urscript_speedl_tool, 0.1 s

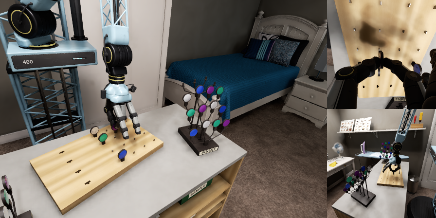R -161 468 647, -3 99 -16, 74 -8 -67, 0, tips 0 -12 175, 30 108 170, 0 10 177, -30 109 169. Base. Camera 573, 5 51 86, 100 -9 0

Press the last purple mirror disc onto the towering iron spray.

speedl(in_tool([0.087, 0.085, -0.175, 0.00, -0.01, 0.21]), a=5)
rq_move(254)
set_thumb([0.000, 0.000, 0.000])
set_index([0.000, -0.027, 0.017])
set_middle([0.000, 0.000, 0.000])
set_ring([0.000, 0.000, 0.000])
set_base([0.000, 0.000, 0.00])
